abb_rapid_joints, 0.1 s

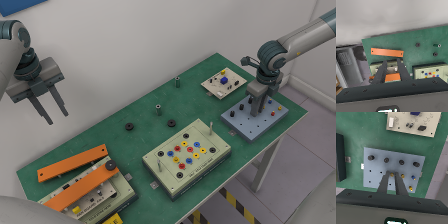R joints 104 54 -121 127 -96 69 -112, 474 -281 42, 0 0 -100, 6 -100 0, 20. L joints 111 41 -103 76 104 -94 38, 697 334 260, 0 0 -100, 6 -100 0, 35. Torso joints 659. Base. Camera 106 295 819, 56 -31 -77, -56 -83 -7
T_ROB_R: MoveAbsJ [103.9,54.0,-121.0,127.1,-95.7,69.2,-111.7], vmax, fine, tool0;
T_ROB_R: g_MoveTo 20.5;
T_ROB_L: MoveAbsJ [110.6,40.9,-103.1,76.2,104.5,-94.0,37.7], vmax, fine, tool0;
T_ROB_L: g_MoveTo 35.5;
Set_torso [658.9];
Set_base [0.0,0.0,0.0];

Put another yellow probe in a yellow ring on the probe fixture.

T_ROB_R: MoveAbsJ [103.9,54.0,-121.0,127.1,-95.6,69.3,-111.8], vmax, fine, tool0;
T_ROB_R: g_MoveTo 0.5;
Set_base [0.0,-0.1,0.0];
